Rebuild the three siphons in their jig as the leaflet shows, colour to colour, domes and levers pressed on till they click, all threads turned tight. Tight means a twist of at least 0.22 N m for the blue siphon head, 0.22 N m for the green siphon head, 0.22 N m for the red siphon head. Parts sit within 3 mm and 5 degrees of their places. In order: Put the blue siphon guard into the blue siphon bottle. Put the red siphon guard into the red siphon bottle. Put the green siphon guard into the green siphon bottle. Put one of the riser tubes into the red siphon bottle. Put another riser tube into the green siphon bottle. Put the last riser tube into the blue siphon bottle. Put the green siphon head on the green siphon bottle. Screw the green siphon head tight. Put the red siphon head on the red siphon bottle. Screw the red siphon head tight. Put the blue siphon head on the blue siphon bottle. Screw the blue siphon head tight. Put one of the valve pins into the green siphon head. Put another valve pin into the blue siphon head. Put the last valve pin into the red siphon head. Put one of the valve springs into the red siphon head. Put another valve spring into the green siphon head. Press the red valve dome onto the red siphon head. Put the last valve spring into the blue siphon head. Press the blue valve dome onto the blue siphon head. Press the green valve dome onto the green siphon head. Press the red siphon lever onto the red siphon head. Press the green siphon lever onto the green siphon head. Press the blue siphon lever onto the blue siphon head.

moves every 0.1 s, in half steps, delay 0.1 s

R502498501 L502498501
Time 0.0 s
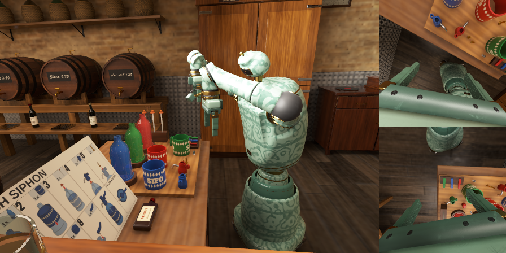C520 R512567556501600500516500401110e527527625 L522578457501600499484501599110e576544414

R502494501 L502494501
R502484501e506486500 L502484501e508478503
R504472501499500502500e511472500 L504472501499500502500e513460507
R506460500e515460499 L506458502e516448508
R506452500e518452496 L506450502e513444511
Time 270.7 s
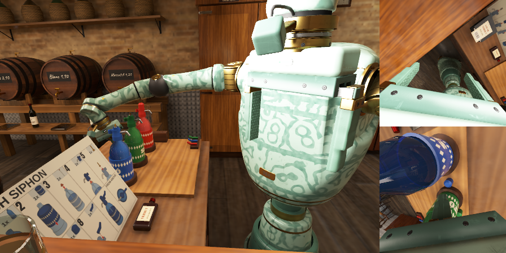C520 R425604472542590509409541508000e471534480 L535535317501600499444501583110e604489298

R506530502503494503535
R508540503504494506500
R508540503504494506506
R507532505502494505500
R504520501501496503500
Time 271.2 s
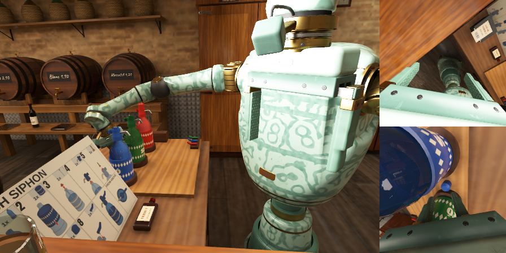C520 R427612473538591514408538505041e472537482 L535535318501600499444501583110e604489298

hold
hold
hold
R502500501
hold
hold
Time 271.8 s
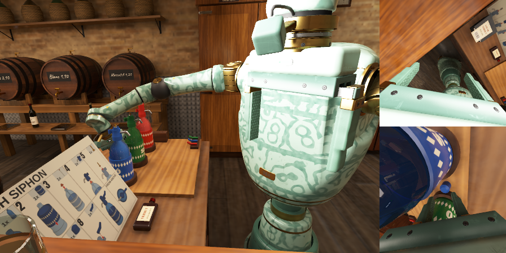C520 R427614473537592514407537504041e472538483 L535535318501600499444501583110e604489298

R504516501
R506536502
R508544503
R508540503
R508532503
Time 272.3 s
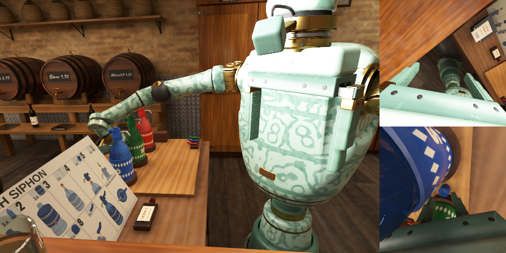C520 R428620473538592514407537504041e472541481 L535535318501600499444501583110e604489298

R505528504501498503500
R493516502499498508500
R480508502497496514500
R470502502498494518500
R467502503497494520500
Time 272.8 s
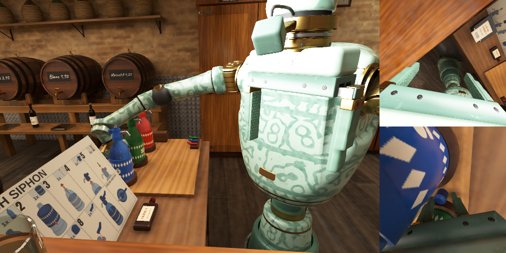C520 R427627474533593514406533503041e473544482 L535535317501600499444501583110e604489298

R466500501497494522500
R468500501497494520500
R474500502498496518500
R481502500497498514500
R489500500
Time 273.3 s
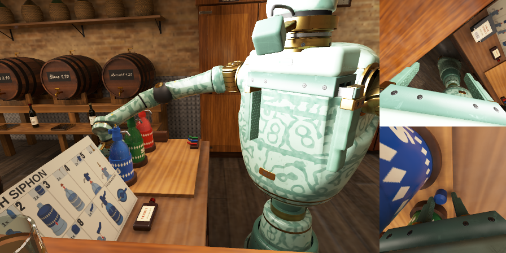C520 R419627474515598513401516497041e474543486 L535535318501600499444501583110e604489298

R496500501499498502500
R500498500
hold
hold
hold
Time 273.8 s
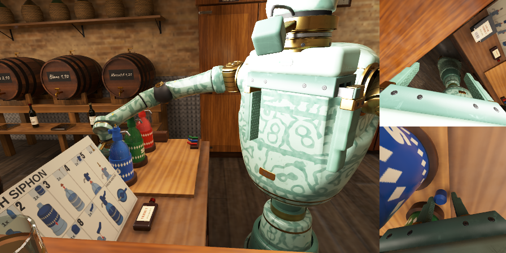C520 R418627474512598513401513496041e474542487 L535535317501600499444501583110e604489298

R506500500
R511502500
hold
R504500499
hold
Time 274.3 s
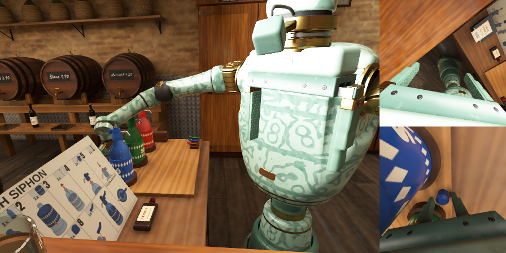C520 R419627474512598513401513496041e474542488 L535535318501600499444501583110e604489298

R500498500500502500460
hold
R500500500500500500500
hold
R502500501
hold
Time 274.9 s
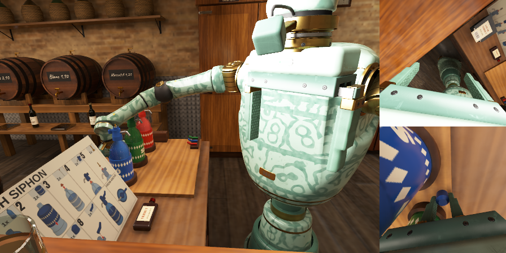C520 R419627474512598513401513497029e474542488 L535535318501600499444501583110e604489298

hold
R499478497
R496450494
R491418490
R490394486
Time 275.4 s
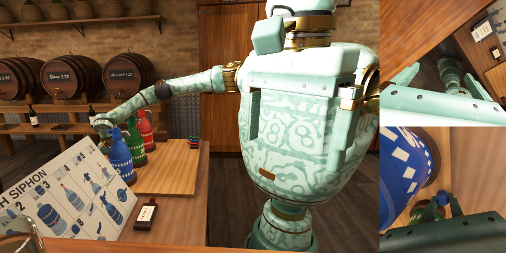C520 R418623473512598513401512496029e474539490 L535535318501600499444501583110e604489298

R488380485
R487376483
R487374483
R489376483
R494380481500496500500
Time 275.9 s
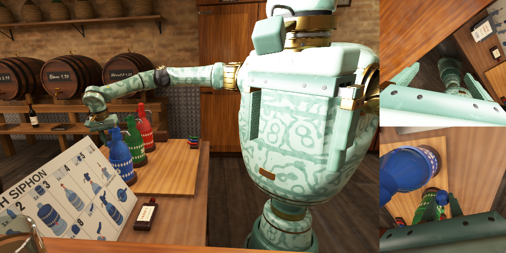C520 R415593469512599513401512496029e474525491 L535535318501600499444501583110e604489298

R505386474501492503500
R523396464500484506500
R544410454499476508500
R558428450499472510500
R560444449497470509500
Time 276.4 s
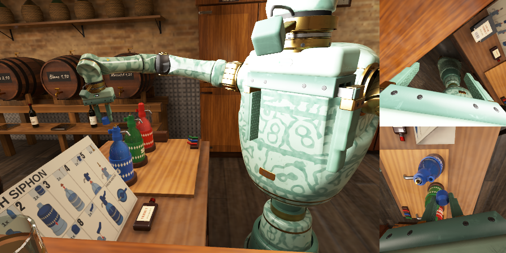C520 R418564461505599514401507485028e476512493 L535535317501600499444501583110e604489298

R551470458497476508500
R536494470499482504500
R519514483499490502500
R508522494
R503516499
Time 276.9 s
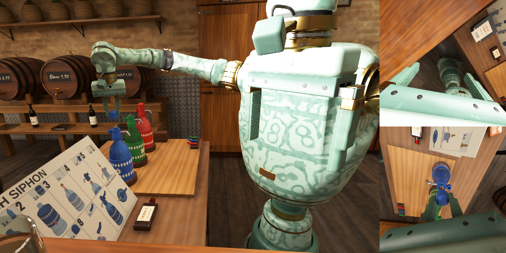C520 R429558452496599512406501467028e479509499 L535535317501600499444501583110e604489298

hold
hold
hold
hold
R501510503
R502520505
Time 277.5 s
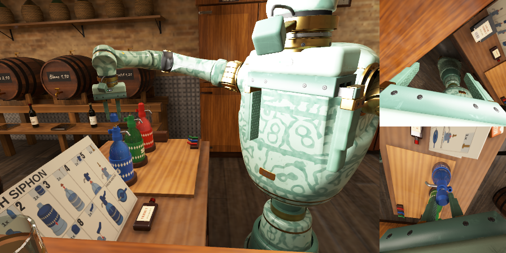C520 R429560451496599512406501467028e479510499 L535535317501600499444501583110e604489298

R501522503
R499518502
R500518500
R502518501
R502516501
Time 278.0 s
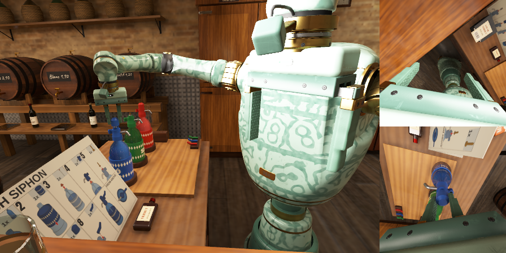C520 R429566452497599512406501467028e478513500 L535535317501600499444501583110e604489298

R502516501
R500518500
R500518500
R500524500
R500528500
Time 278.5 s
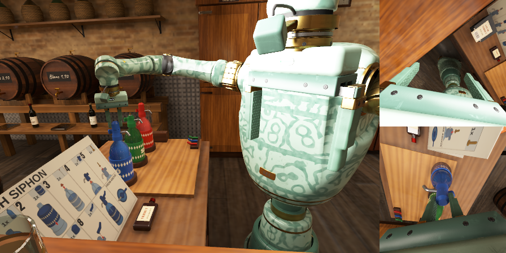C520 R429569452496599512406500467028e478514500 L536535318500600499444501583110e604489298

R499528502
hold
R499514502
R500504500
R500500500
R502498501
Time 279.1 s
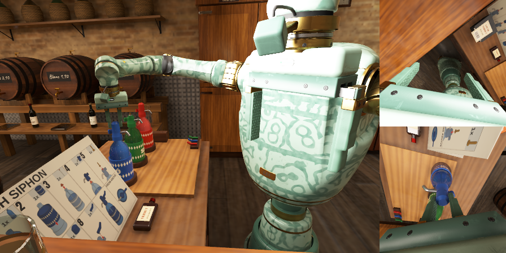C520 R429569452496599512406500467028e478514500 L535535318501600499444501583110e604489298

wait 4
R502496501
hold
hold
hold
R503496499500500500516
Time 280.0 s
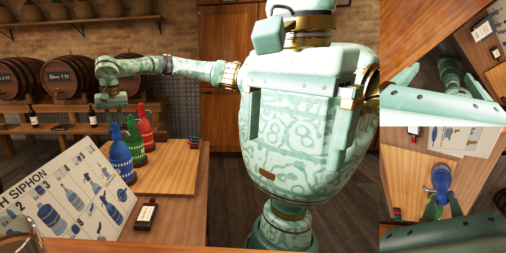C520 R429569452496599512406500467028e478514501 L535535318501600499444501583110e604489298

hold
R502498501
hold
hold
hold
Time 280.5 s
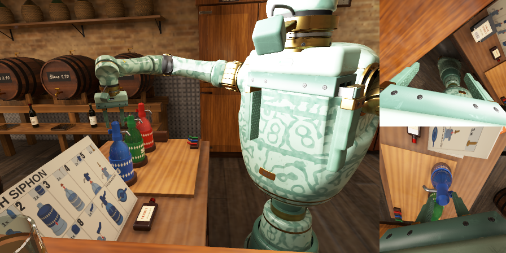C520 R429569452496599512406500467044e478514501 L535535318501600499444501583110e604489298

hold
R500478500
R501454503
R500436511501502498500
R498430525501504496500
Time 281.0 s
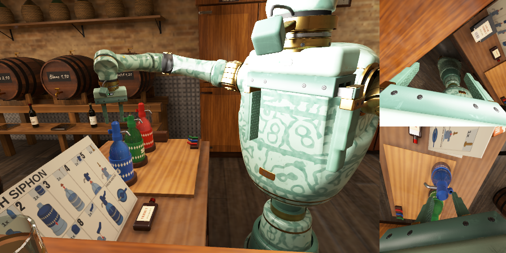C520 R429562452496599512406500467044e479512501 L535535317501600499444501583110e604489298

R495446545499508496500
R492470565500512494500
R490500590499516491500
R487520604500518489500
R486534612500520489500
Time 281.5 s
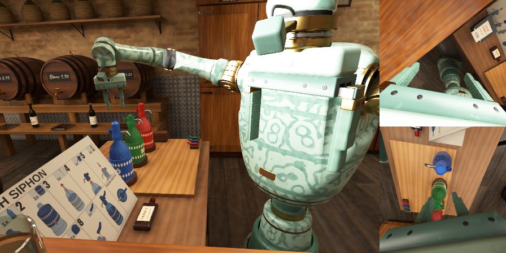C520 R427554469503599511403506477044e482509505 L535535317501600499444501583110e604489298

R488538612500522487500
R488538614500522487500
R486538612500520489500
R488546602501518492500
R492558590501516492500
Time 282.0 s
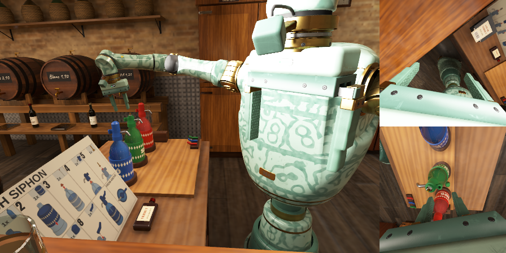C520 R424564498516598508401516495044e485514512 L535535318501600499444501583110e604489298

R497572569502512494500
R499584551501508496500
R505600529
R509610516
R513614507
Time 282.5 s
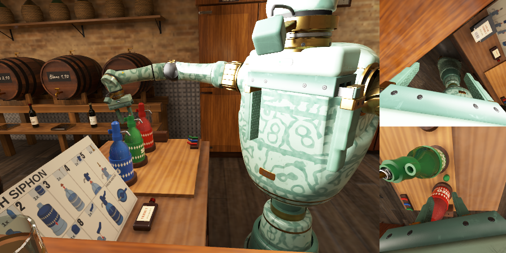C520 R424586512521598507402521503044e484522511 L535535318501600499444501583110e604489298

R511612504
R508598501
R508580501
R506556500
R504536501
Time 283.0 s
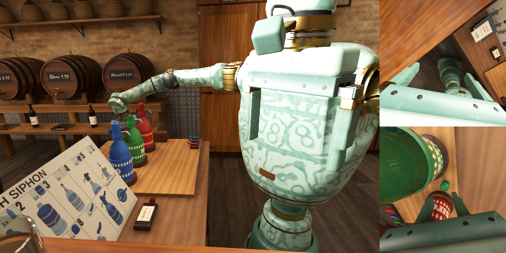C520 R427612513521598507402521503044e483531510 L535535318501600499444501583110e604489298

R503518499
hold
hold
R500498500
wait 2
R502518501500502500500
